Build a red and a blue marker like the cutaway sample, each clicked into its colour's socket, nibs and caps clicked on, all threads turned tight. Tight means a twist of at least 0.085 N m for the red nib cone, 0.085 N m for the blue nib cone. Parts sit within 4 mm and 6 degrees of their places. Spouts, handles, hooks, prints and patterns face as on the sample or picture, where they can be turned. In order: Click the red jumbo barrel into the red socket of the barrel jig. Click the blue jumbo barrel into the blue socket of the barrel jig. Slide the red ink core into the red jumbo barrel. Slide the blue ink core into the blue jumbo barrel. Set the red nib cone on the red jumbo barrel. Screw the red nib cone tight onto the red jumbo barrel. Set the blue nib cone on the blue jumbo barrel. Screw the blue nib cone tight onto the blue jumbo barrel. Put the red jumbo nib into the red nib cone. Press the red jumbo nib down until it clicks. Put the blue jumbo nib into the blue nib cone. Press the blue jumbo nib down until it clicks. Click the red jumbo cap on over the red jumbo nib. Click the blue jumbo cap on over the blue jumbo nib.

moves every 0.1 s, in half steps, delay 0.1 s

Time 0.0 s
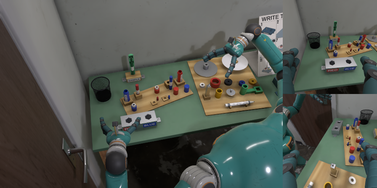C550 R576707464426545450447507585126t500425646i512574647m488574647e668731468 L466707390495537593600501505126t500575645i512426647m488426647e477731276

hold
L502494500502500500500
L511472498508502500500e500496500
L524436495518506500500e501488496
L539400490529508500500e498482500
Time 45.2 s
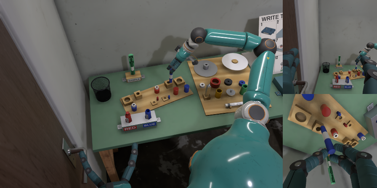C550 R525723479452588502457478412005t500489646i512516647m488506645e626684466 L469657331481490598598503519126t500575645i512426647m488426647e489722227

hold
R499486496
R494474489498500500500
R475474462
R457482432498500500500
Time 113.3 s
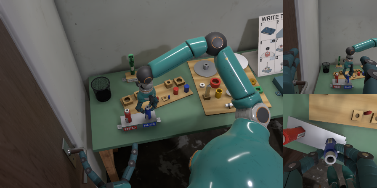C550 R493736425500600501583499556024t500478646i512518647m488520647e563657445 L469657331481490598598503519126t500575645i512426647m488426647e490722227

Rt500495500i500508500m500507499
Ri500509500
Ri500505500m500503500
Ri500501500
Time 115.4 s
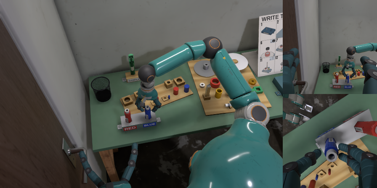C550 R495735425500600500400500508035t500473646i512526647m488525647e563673457 L469657331481490598598503519126t500575645i512426647m488426647e490722227

R500500502500398500500
R500500502500396500500e496518507
R498500502500398500500
R498500502500396502500e495516505
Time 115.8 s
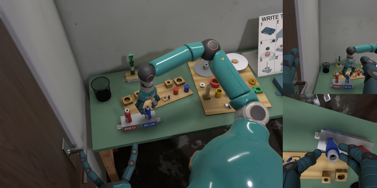C550 R495735426500600499423500437035t500473646i512526647m488525647e562677459 L469657331481490598598503519126t500575645i512426647m488426647e490722227

R498500502502396502500
R500500500502396500500
R498500500500396500500e495512503
R498502502500396500500
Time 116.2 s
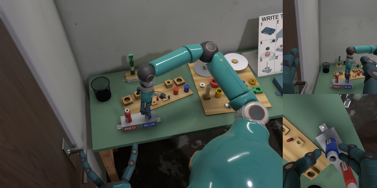C550 R494735426501600500490500400035t500473646i512526647m488525647e561681460 L469657331481490598598503519126t500575645i512426647m488426647e490722227

R498500500500396500500
R498502500500398500500
R498500500502398502500e495514503
R498500498502404502500
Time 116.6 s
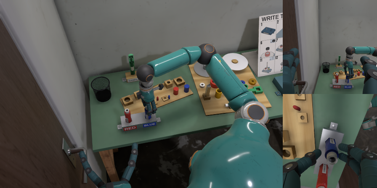C550 R494735426501600500562500422035t500473646i512526647m488525647e560684461 L469657331481490598598503519126t500575645i512426647m488426647e490722227

R498500498500438500500
hold
hold
hold
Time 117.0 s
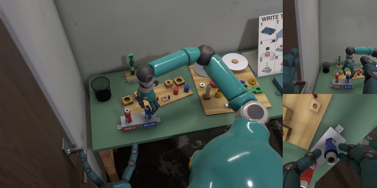C550 R493735426501600500581499442035t500473646i512526647m488525647e559686461 L469657331481490598598503519126t500575645i512426647m488426647e490722227

Rt500504500i500496500m500496500
Rt500505500i500495500m500495500
Rt500505500i500495500m500495500
Rt500505500i500495500m500495500
Rt500505500i500495500m500498500
Rt500505500i500495500m500500499
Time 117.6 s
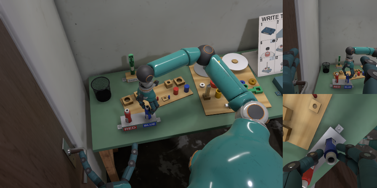C550 R494735426501600500581499441024t500479646i512520647m488521647e559686461 L469657331481490598598503519126t500575645i512426647m488426647e490722227

Rt500500499i500495500
Rt500503499i500498499m500497499
Rt500509497i500494498m500491498
Rt500511497i500494497
Rt500511496i500492497m500491498
R500500498t500511496i500492497m500490498
R498500498500506500500t500512495i500492497m500490497
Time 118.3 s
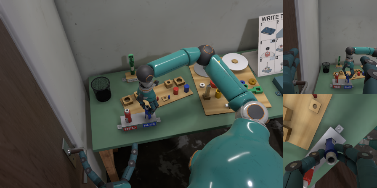C550 R494735426501600500581499441019t500482645i512517646m488520647e559686461 L469657331481490598598503519126t500575645i512426647m488426647e490722227

R498500498500538500500m500490497e503488496
R500500498500572500500i500491497
R500500498500588500500t500513495i500490497m500488496
R500500500500592500500t500514494i500489496e505486497
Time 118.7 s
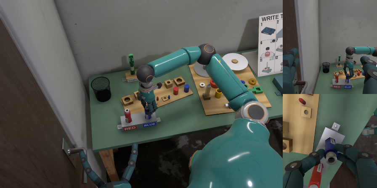C550 R494735426501600500547500412019t500482645i512516646m488520647e560684460 L469657331481490598598503519126t500575645i512426647m488426647e490722227

R500500500500592500500t500516494m500487496
R500500500500592500500
R500500500498594500500e509484498
R498500500498594500500m500486495
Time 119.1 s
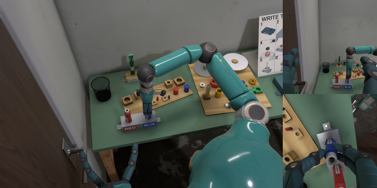C550 R495736426501600500482500402017t500483645i512513645m488521647e561680460 L469657331481490598598503519126t500575645i512426647m488426647e490722227

R496500499500594500500i500494498m500484495
R496500501500594500500e504480493
R493500503500596500500t500516494i500499500m500481494
R493498503500590500500i500502501m500480493
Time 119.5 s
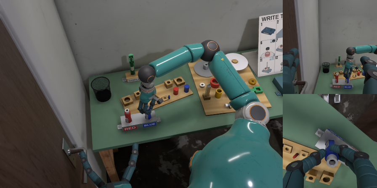C550 R495736424501600499423500436013t500485645i512506643m488522647e562677458 L469657330481490598598503519126t500575645i512426647m488426647e490722227

R492500507502558502500m500478492
hold
hold
R494500509500504500500
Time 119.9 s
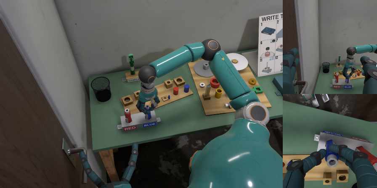C550 R495736424500600499410499456012t500485645i512506643m488522647e562676458 L469657330481490598598503519126t500575645i512426647m488426647e490722227

hold
Rt500512495m500482494
Rt500504499i500501501m500494499
Rt500499500i500501500m500501500
Rt500498500i500503500m500502500
Rt500497499i500505500m500503499
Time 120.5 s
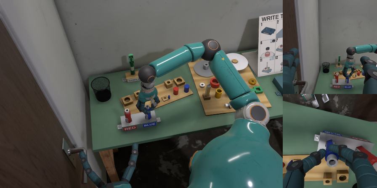C550 R495736424500600499410499457015t500483646i512505643m488524648e562676458 L469657330481490598598503519126t500575645i512426647m488426647e490722227

Rt500496500i500507501m500504500
Rt500490500i500520503m500507499
Ri500525504m500504499
Rt500494500i500529504m500500499
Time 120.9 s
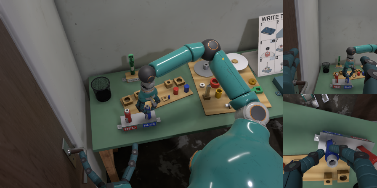C550 R495736425500600499410500457025t500476645i512509642m488528647e563676458 L469657331481490598598503519126t500575645i512426647m488426647e490722227

Ri500530504m500497500
R496498501i500516502
R500488500500498500500i500498501
R502472500500494502500i500491500
